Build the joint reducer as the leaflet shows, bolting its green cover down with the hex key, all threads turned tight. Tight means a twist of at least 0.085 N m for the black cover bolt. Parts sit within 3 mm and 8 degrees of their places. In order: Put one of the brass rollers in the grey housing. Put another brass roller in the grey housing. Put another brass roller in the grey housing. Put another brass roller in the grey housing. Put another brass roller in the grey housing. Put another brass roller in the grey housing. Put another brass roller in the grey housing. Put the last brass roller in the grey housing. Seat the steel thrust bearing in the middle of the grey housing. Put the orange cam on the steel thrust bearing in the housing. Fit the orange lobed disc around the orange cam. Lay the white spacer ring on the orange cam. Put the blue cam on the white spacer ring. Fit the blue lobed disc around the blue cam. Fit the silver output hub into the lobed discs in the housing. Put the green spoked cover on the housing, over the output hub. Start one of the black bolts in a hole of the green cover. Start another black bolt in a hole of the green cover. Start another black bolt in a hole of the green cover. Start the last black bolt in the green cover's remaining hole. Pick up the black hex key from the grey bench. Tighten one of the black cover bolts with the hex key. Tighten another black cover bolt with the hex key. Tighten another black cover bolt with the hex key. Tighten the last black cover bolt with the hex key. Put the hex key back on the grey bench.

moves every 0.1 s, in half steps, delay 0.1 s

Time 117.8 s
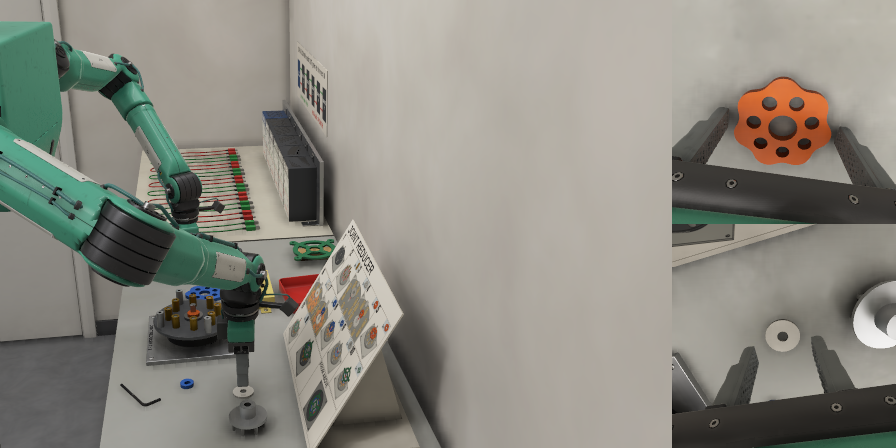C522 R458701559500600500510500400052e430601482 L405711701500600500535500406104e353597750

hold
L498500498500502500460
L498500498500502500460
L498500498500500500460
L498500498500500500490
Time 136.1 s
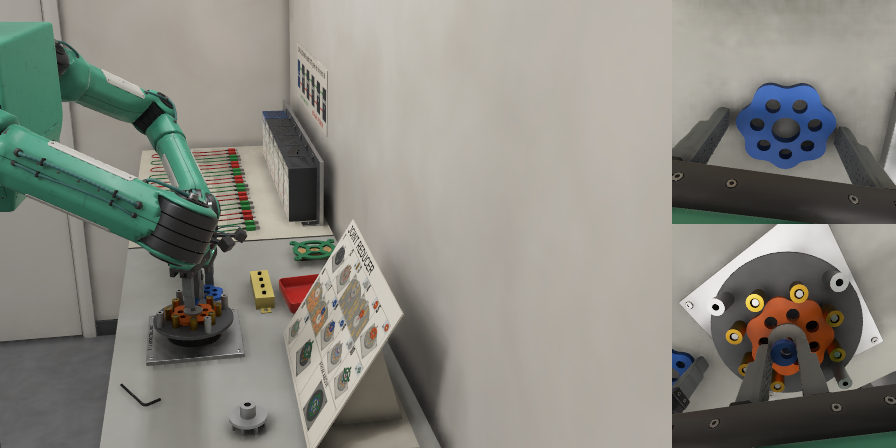C522 R425691612501600500479500402024e438612523 L423711661500600500496500400103e380617734

hold
hold
R498498498 L498500498500500500460
L498500498500500500460
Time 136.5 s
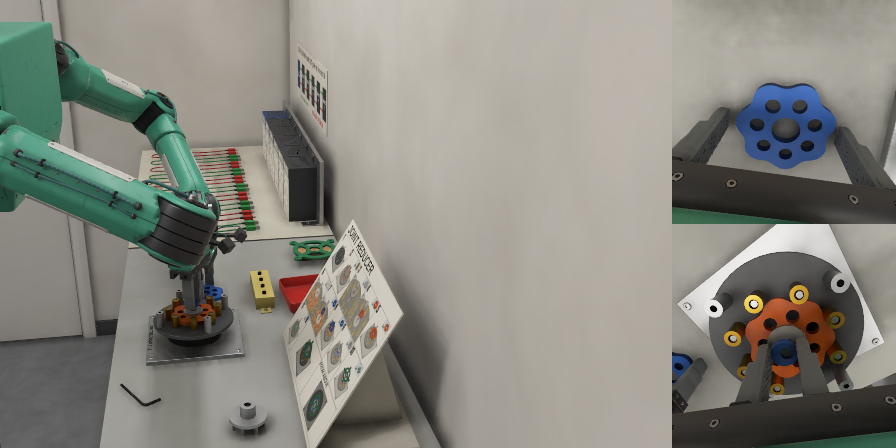C522 R425692612501600500479500402024e438613523 L423711661500600500496500400103e380617734

L498500498500500500460
L500500498500500500490
L500500498500500500490
L500500498500500500490
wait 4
R498506498
R498512498
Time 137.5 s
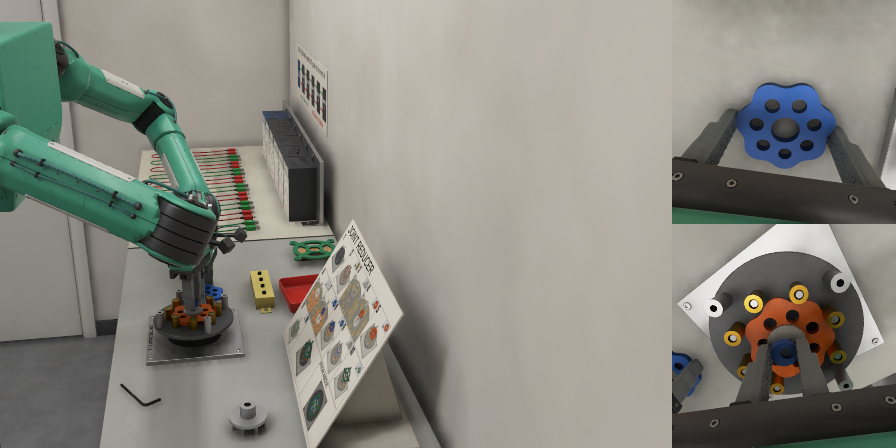C522 R425692612501600500479500402024e438613523 L423711661500600500496500400088e380617734

R498512498
R498508498
hold
hold
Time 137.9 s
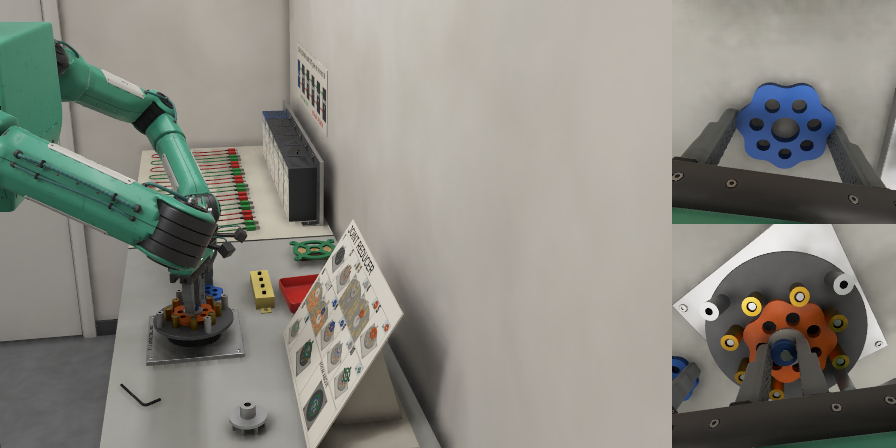C522 R425694612501600500479500402024e437614523 L423711661500600500496500400088e380617734

R498500498500500500510
R498500498500500500508
hold
hold
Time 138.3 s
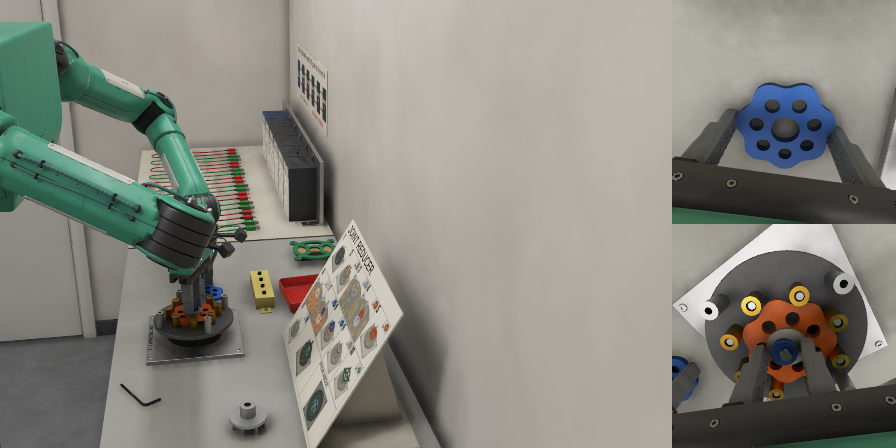C522 R425694612501600500479500402032e437614523 L423711661500600500496500400088e380617734

R500498498 L498496498
R500482498 L498478496
R501466492e509476493 L499452492500502500500
R508462467 L501424470500504500500
R515470436 L502408443502506500500e537482490
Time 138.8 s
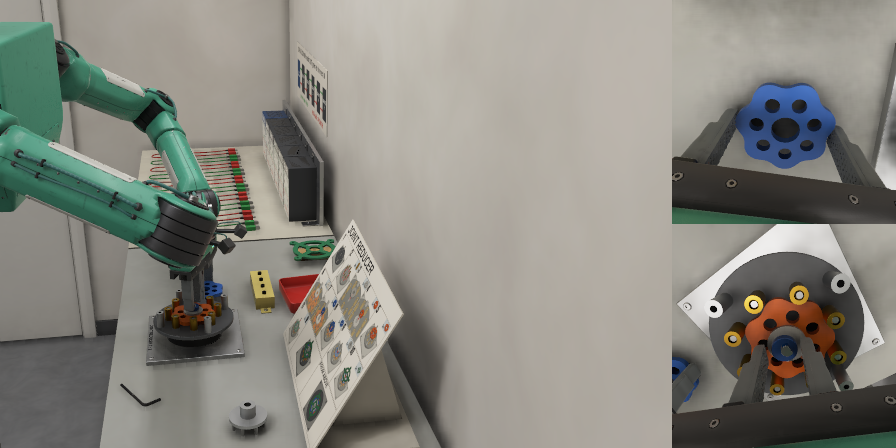C522 R425691611501600500479500402032e438612522 L423707661500600500496500400088e380615735

R526478405 L504412413502510500500e559498467
R534488386500500500509 L504430393500512500500e570514446
R536494375 L503450381500512500500e578526427
R532498376 L503466379500512500500e581530413
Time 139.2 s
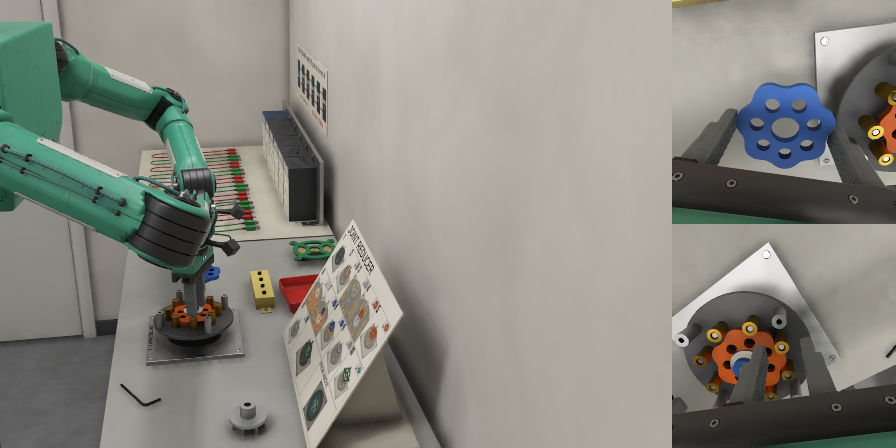C522 R432686590501600500479500402042e436604498 L424688641500600500488500401088e395616724

R532502374 L503484379500510500500
R534504373 L504498387500508500500
R534508375e451470403 L501508415
R533512378500500502500e451470417 L500514446500502498500
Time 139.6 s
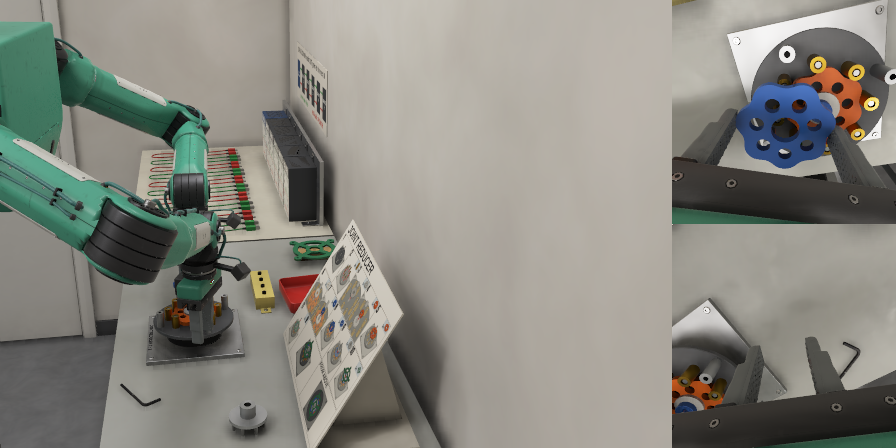C522 R439686567501600500479500402041e429600480 L425685619500600500482500402088e406622709

R532518386e449476425 L499512476
R531522396e453486441
R522524423e468494463
R513522450
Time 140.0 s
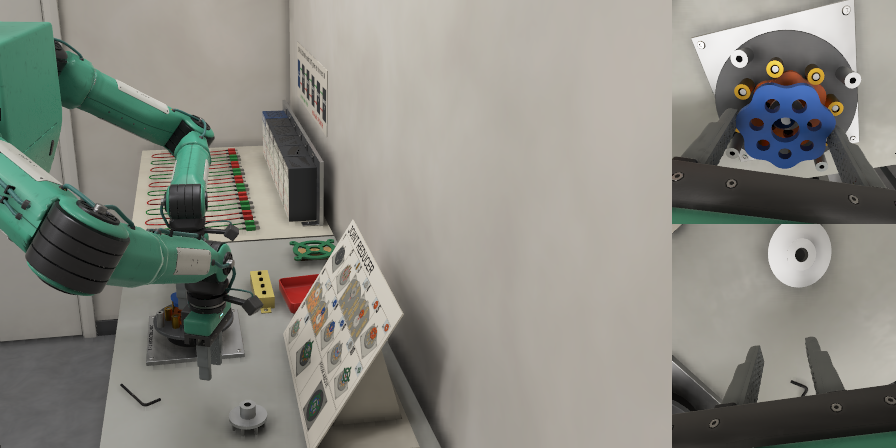C522 R447691540500600500479500402041e416594461 L425688612501600501481501402088e409625703

R504512477
hold
R498498502
hold
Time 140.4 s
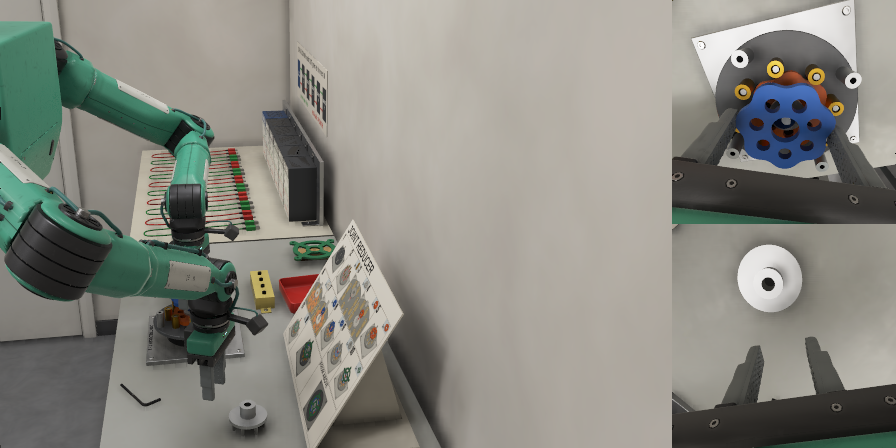C522 R448693535500600500479500402041e415594460 L425688612501600500481501402088e409625703

hold
hold
hold
R496498504 L498498502
hold
